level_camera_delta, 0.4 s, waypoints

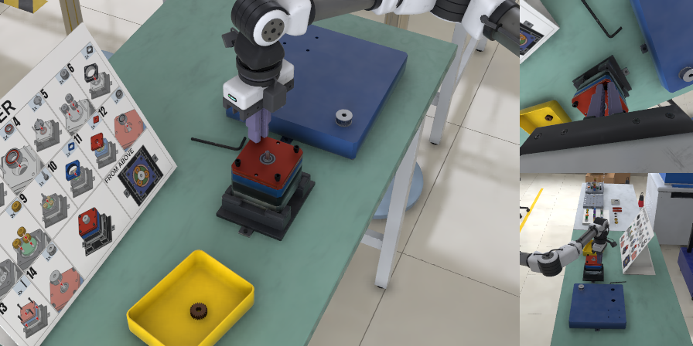R 3 907 933, 0 100 -1, 71 1 70, 8. Camera 1024, 0 73 68, 100 -1 0

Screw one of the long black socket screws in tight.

R500500502500604499492
